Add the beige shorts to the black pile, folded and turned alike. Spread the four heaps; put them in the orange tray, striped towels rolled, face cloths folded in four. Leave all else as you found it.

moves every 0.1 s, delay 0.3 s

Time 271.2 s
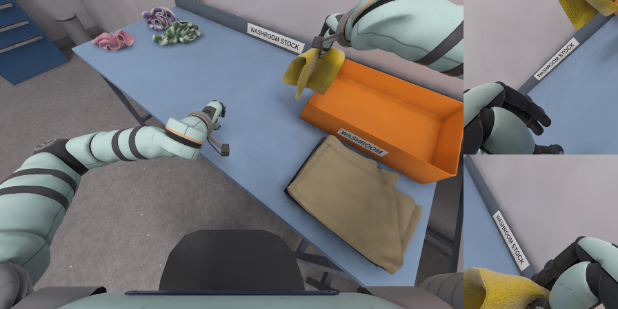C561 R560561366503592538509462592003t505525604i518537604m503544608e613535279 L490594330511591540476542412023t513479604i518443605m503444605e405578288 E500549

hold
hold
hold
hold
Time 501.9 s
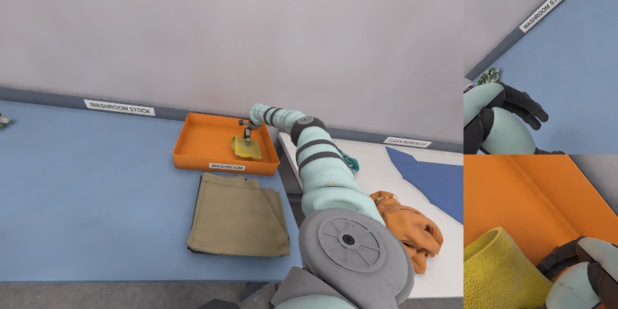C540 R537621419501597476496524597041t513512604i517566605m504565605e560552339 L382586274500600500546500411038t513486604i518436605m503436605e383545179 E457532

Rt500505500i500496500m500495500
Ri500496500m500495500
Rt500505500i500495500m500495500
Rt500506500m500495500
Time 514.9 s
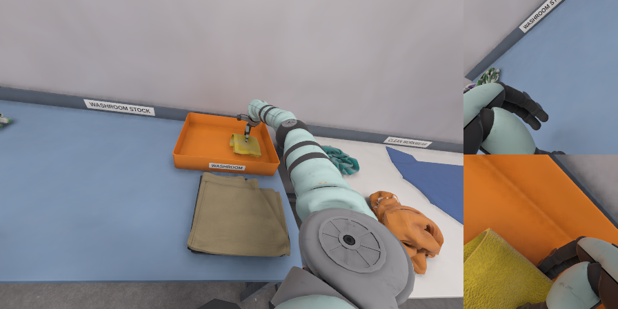C540 R537619423497597476510525596044t513511605i518567606m503567606e551556340 L382586274500600500546500411038t513486604i518436605m503436605e383545178 E457532

Ri500498500
hold
Rt500501500i500499500
hold
hold
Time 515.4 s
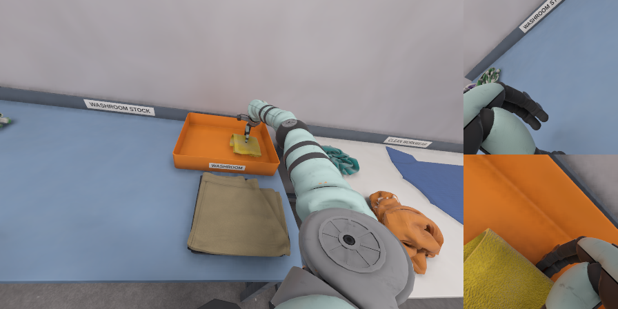C540 R537619423497597476510525596055t512505604i517573605m504573605e551556340 L382586274500600500546500411038t513486604i518436605m503436605e383545178 E457532

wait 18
R500497497
hold
hold
hold
R500494498501500500500
R500491499
R501490499502500500500
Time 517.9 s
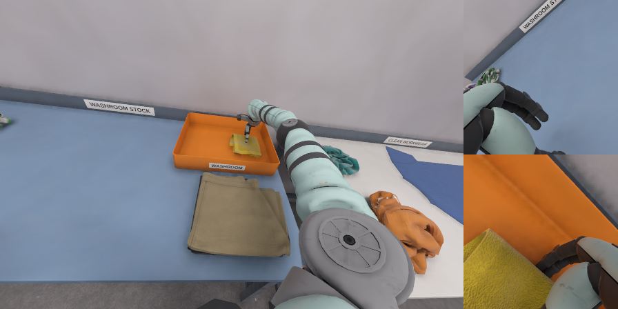C540 R537619423497597476510525596055t512506604i518573606m504573605e552556340 L382586274500600500546500411038t513486604i518436605m503436605e383545178 E457532

R500490499
R500491499501500500500
R500490500502500500500
R499488499504499499500
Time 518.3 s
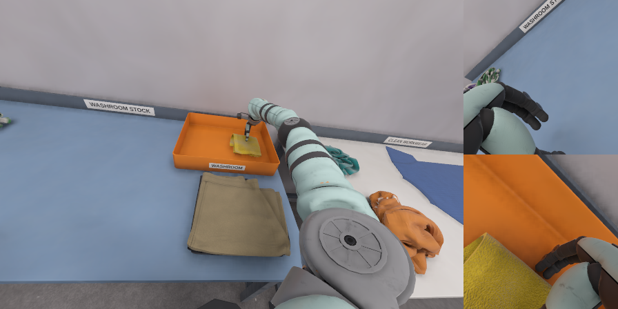C540 R537616424497597477510523597055t512506604i518573606m503573605e553554340 L383586274500600500546500411038t513486604i518436605m503436605e383545178 E457532

R498486496506498499500
R498485495507498500500
R498486496506498500500
R498491497504498500500
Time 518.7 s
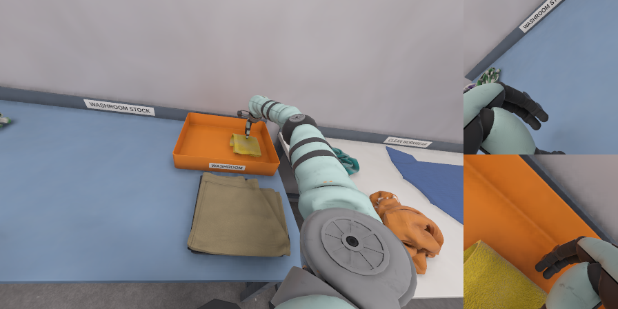C540 R537613425498598481509519598055t512506604i518573606m503573605e555551340 L382586274500600500546500411038t513486604i518436605m503436605e383545178 E457532

hold
hold
hold
R491499495502498500500t500503500i500498500m500497500
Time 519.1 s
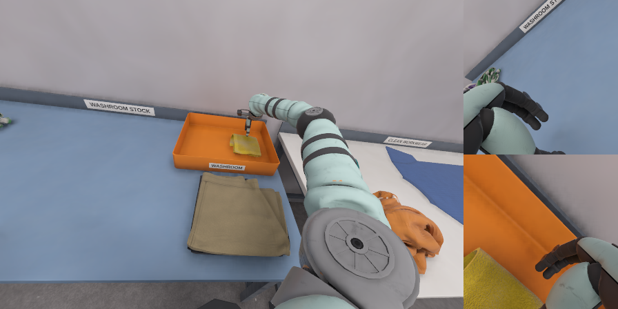C540 R536608424499599489506511599055t512506604i518573606m503573605e562545338 L382586274500600500546500411038t513486604i518436605m503436605e383545179 E457532

R482499492504496500500t500508500i500493500m500492500e497493500
R480498492504496500500t500512500i500489500m500488500e496494500
R480499492504496500500t500511500i500489500m500489500
R479500493505496500500t501509499i500495499m500497499
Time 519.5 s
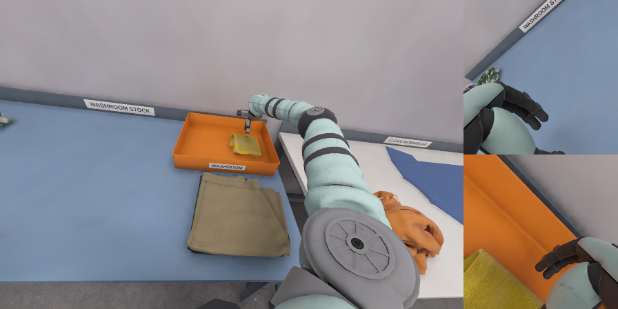C540 R534609423499600491505509599054t513506604i518572606m503573606e563544338 L382586274500600500546500411038t513486604i518436605m503436605e383545178 E457532

R481499493505496500500t500499500i500498500m500498500
R489499495502497500500t500499500i500498500m500499500
Rt501512498i500490498m500494499
R500498498t500501500i500499500m500498500
